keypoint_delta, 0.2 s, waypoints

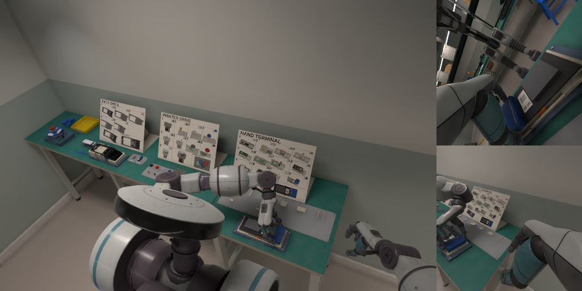R 365 1084 625, -34 92 21, 23 -14 96, 29, tips 22 24 153, 22 92 155, 8 55 93. L 106 1211 778, 42 88 -23, 49 -1 87, 49, tips 21 -11 153, 21 -105 154, 9 -56 79. Base. Camera 1259, -9 64 76, 99 13 0

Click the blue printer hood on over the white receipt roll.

R500500500500501496502500505t500500500i500500500m500500500 L501500499493500489506500513t499500500i499500500m500501501 B500500500
